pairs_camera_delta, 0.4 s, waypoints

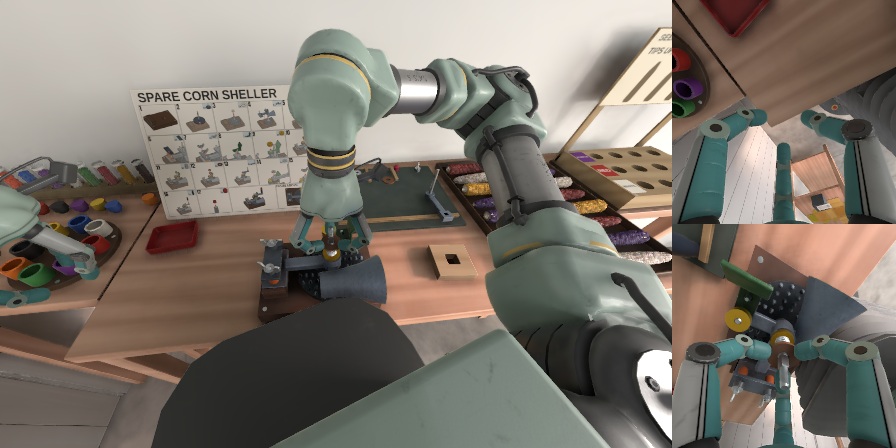R -9 35 392, -2 73 69, 7 69 -72, 29, tips 0 -24 132, 19 10 132, -19 10 132. L -386 71 318, -1 67 74, 99 -8 8, 45, tips 0 30 146, 27 -15 147, -26 -16 146. Base. Head -22 47. Camera 430, 0 -68 -73

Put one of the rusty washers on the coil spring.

R: position x=+0 y=+1 z=+1 grip=+6 thumb thumb_x=+0 thumb_y=-3 thumb_z=+0 index index_x=+3 index_y=+2 index_z=+0 middle middle_x=-3 middle_y=+2 middle_z=+0 | L: position x=+0 y=+0 z=+0 rotation rx=+0.0 ry=+0.0 rz=+0.0 grip=+1 thumb thumb_x=+0 thumb_y=+0 thumb_z=+0 index index_x=+0 index_y=+0 index_z=+0 middle middle_x=+0 middle_y=+0 middle_z=+0 | base forward=+0 left=+0 turn_left=+0.0
